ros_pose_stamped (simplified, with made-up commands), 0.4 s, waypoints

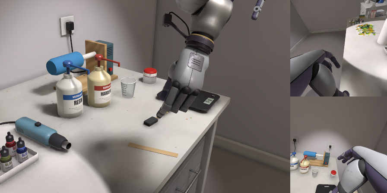R 511 -85 386, 30 42 -86, 95 -3 32, 106, tips 16 -12 136, 28 115 137, 6 116 138, -18 116 134. L 388 341 190, 35 15 -92, 73 -66 17, 38, tips 17 -9 135, 26 -89 129, 5 -37 99, -11 -31 88. Camera -31 758 493, 69 -59 -43, -63 -78 6
right_pose: {position: {x: 0.5111, y: -0.0846, z: 0.3856}, orientation: {x: -0.666, y: -0.697, z: -0.263, w: 0.038}}
right_gripper: {position: 0.1056}
right_thumb: {thumb_x: 0.0164, thumb_y: -0.0121, thumb_z: 0.1357}
right_index: {index_x: 0.0284, index_y: 0.1147, index_z: 0.1373}
right_middle: {middle_x: 0.0055, middle_y: 0.1158, middle_z: 0.1379}
right_ring: {ring_x: -0.0176, ring_y: 0.1158, ring_z: 0.1339}
left_pose: {position: {x: 0.3879, y: 0.3409, z: 0.1900}, orientation: {x: 0.891, y: 0.410, z: 0.197, w: 0.004}}
left_gripper: {position: 0.0376}
left_thumb: {thumb_x: 0.0169, thumb_y: -0.0089, thumb_z: 0.1347}
left_index: {index_x: 0.0262, index_y: -0.0890, index_z: 0.1290}
left_middle: {middle_x: 0.0055, middle_y: -0.0370, middle_z: 0.0990}
left_ring: {ring_x: -0.0109, ring_y: -0.0312, ring_z: 0.0883}

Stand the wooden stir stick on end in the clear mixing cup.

right_pose: {position: {x: 0.5166, y: -0.1078, z: 0.3865}, orientation: {x: -0.682, y: -0.680, z: -0.266, w: 0.033}}
left_pose: {position: {x: 0.3757, y: 0.2843, z: 0.1015}, orientation: {x: 0.917, y: 0.342, z: 0.202, w: -0.037}}
left_gripper: {position: 0.0148}
left_thumb: {thumb_x: 0.0174, thumb_y: -0.0271, thumb_z: 0.1133}
left_index: {index_x: 0.0258, index_y: -0.0791, index_z: 0.1143}
left_middle: {middle_x: 0.0055, middle_y: -0.0371, middle_z: 0.0988}
left_ring: {ring_x: -0.0110, ring_y: -0.0312, ring_z: 0.0882}
